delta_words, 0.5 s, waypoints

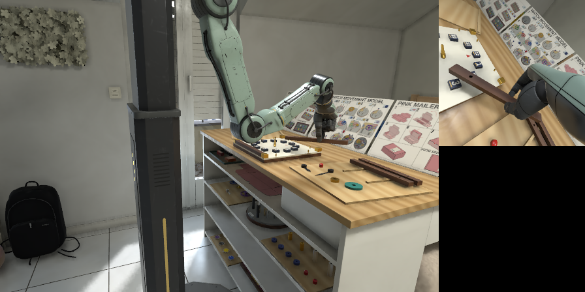R 447 258 1136, 1 100 -1, 61 1 79, 6, tips 19 38 148, 21 74 150, 8 54 75, -13 51 67. Base. Camera 371, 0 25 97, 100 0 0

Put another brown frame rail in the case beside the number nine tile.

R left 99 up 5 away 169 tipaway 1 ccw 30 close 6t503517494i503482494m500500500r500500500 B500500500
